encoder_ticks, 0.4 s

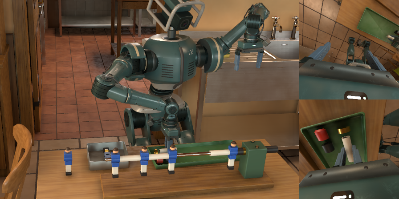R joints 88 45 -108 118 -101 74 -6, 378 -164 30, 1 0 -100, -99 16 -1, 20. L joints -14 136 42 111 139 -91 44, 345 234 372, 0 0 -100, 0 -100 0, 110. Torso joints 365. Base. Camera 1870 -972 984, -83 39 -39, 41 91 5
3048,2563,823,3391,899,2887,1975,20,1887,3597,2531,3307,3625,1018,2554,110,365,0,0,2048

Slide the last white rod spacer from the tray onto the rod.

3114,2694,860,3407,975,2945,1849,0,1887,3597,2531,3306,3625,1018,2554,110,365,0,0,2048
